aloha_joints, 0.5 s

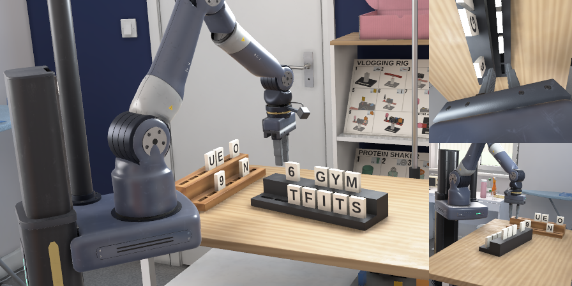R joints -20 39 90 -1 50 70, 483 155 941, 1 -1 -100, -76 -65 0, 26. Torso joints 544. Base. Camera -296 -1511 1472, 32 91 -25, 93 -35 -7
[-0.355, 0.682, 1.571, -0.011, 0.880, 1.224, 0.24, 0.544, 0.000, 0.000, 0.000]

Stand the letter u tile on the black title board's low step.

[-0.642, 0.698, 1.509, -0.006, 0.936, 0.815, 0.24, 0.544, 0.000, 0.000, 0.000]
